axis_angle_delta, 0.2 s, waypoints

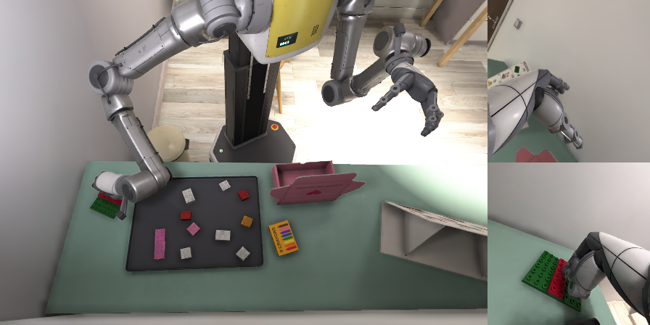R 188 -737 35, -18 -19 -97, -75 -61 26, 0, tips 23 48 87, 19 50 134, 7 47 81, -11 43 71. L 525 15 441, 47 -86 -20, -88 -46 -10, 104, tips 9 10 133, 25 -112 135, 6 -113 135, -11 -113 131. Base. Camera 677 -520 943, -38 25 -89, 47 88 5

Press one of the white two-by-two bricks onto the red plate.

right position: 0.6 0.2 1.4; rotation: -0.23 -0.36 0.91 1.6; thumb: 0.0 -0.1 0.1; index: 0.0 0.1 0.1; middle: 0.0 -0.1 0.0; ring: 0.0 0.0 0.0
left position: 0.0 0.0 0.0; rotation: -0.63 -0.78 -0.06 0.1
base: 0.0 0.0 0.0
